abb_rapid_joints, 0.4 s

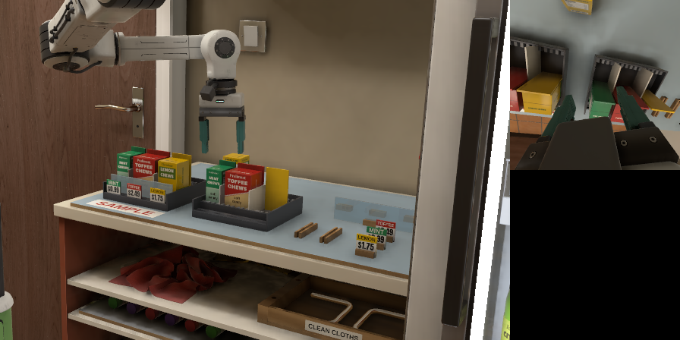R joints -69 69 96 112 -70 -90 -66, 711 49 145, 1 -5 -100, 39 -92 5, 70. Torso joints 559. Base. Camera -579 -747 436, 85 47 -22, 49 -87 4
MoveAbsJ [-68.6,69.4,95.6,111.7,-70.3,-90.2,-66.5], vmax, fine, tool0;
g_MoveTo 70.4;
Set_torso [559.2];
Set_base [0.0,0.0,0.0];

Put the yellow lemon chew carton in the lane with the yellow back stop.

MoveAbsJ [-65.5,68.6,92.0,104.6,-69.3,-91.6,-79.1], vmax, fine, tool0;
Set_base [0.1,-0.2,0.0];
